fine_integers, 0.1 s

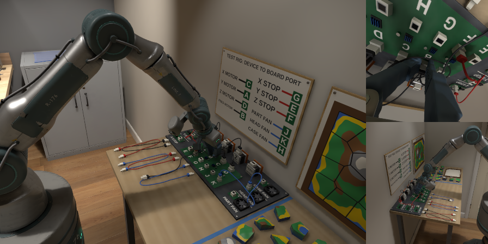R 640 300 38, 35 28 -89, -60 80 2, 15. Base. Camera 431 -500 628, 9 87 -49, 100 -8 5
64009,30003,3786,-8441,25626,2306,1471,0,0,0

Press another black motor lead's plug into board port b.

64040,29917,3899,-8446,25643,2296,2971,-12,-6,-1
